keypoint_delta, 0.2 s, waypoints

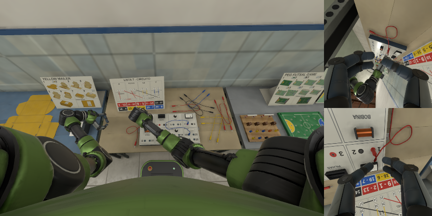R -132 891 357, -24 95 20, -97 -22 -10, 19, tips 0 -19 145, 12 18 146, -12 18 147. L -377 821 308, 73 65 -20, 1 28 96, 15, tips 0 17 130, 12 -15 131, -12 -16 131. Base. Head 0 62. Camera 1004, 0 88 47, 100 0 0

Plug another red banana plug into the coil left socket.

R512483508504500500495498499t500499500i500500500m500500500 L547514489472524502471528501t500500500i500500499m500500499 B500500500
